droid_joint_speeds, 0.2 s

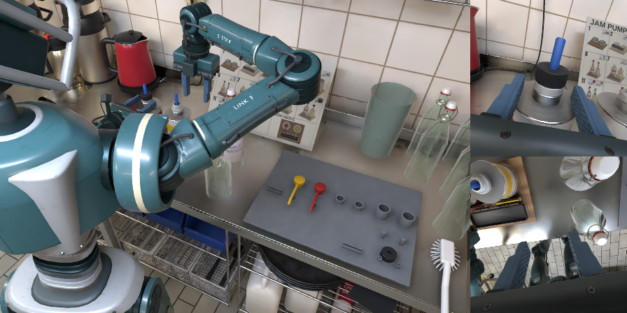R joints 120 56 -103 111 -68 92 73, 409 -234 295, 1 7 -100, -33 -94 -7, 50. L joints 28 17 -53 97 -38 -29 -112, 573 -21 151, 90 -45 -1, -45 -89 0, 60. Torso joints 503. Base. Camera -400 -401 819, 73 6 -68, 7 -100 0

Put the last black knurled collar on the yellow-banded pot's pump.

[-0.02, 0.72, 0.06, 0.31, -0.16, 0.10, -0.92, 0.51, -0.18, 0.29, -0.04, 0.52, 0.08, -0.22, -0.08, 0.45, -0.001, 0.000, 0.000, 0.00]
